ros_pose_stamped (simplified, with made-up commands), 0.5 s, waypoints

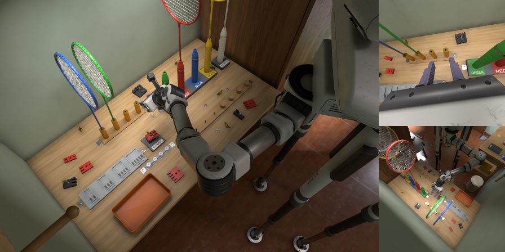R 787 -61 189, 64 -29 -71, -41 -91 0, 36. Base. Camera 455 554 1092, 12 -51 -85, -97 -23 0
pose: {position: {x: 0.7874, y: -0.0606, z: 0.1886}, orientation: {x: 0.904, y: -0.193, z: 0.374, w: 0.081}}
gripper: {position: 0.0357}
base: {forward: 0.0000, left: 0.0000, turn_left: 0.000}

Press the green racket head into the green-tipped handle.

pose: {position: {x: 0.9009, y: 0.0108, z: 0.1110}, orientation: {x: 0.904, y: -0.192, z: 0.374, w: 0.080}}
base: {forward: 0.0000, left: 0.0001, turn_left: 0.000}
